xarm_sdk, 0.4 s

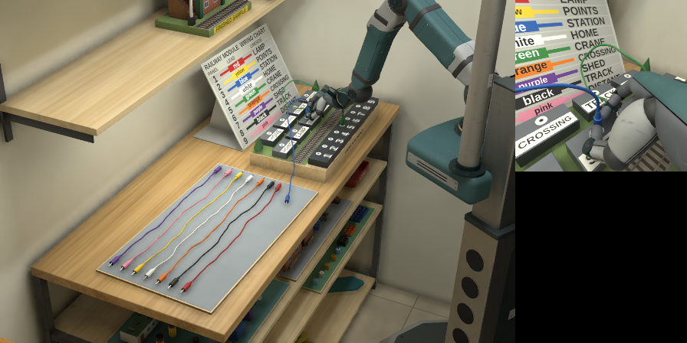R 660 125 892, 36 53 -77, 86 -51 5, 6, tips 19 32 106, 19 59 108, 6 45 63. Base. Camera -1199 1541 2102, 71 -47 -52, -55 -84 0
arm.set_servo_cartesian([659.9, 124.7, 892.3, 176.1, -39.7, 61.9])
arm.set_gripper_position(49)
arm.move_thumb(19.4, 31.7, 106.1)
arm.move_index(18.6, 59.2, 108.3)
arm.move_middle(6.2, 45.2, 63.1)
base.move(0.0, 0.0, 0.0)

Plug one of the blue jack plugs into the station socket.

arm.set_servo_cartesian([659.2, 125.3, 914.9, 176.1, -39.7, 62.0])
arm.set_gripper_position(55)
arm.move_thumb(17.9, 31.8, 106.6)
arm.move_index(18.6, 62.2, 108.3)
arm.move_middle(6.1, 42.8, 71.9)
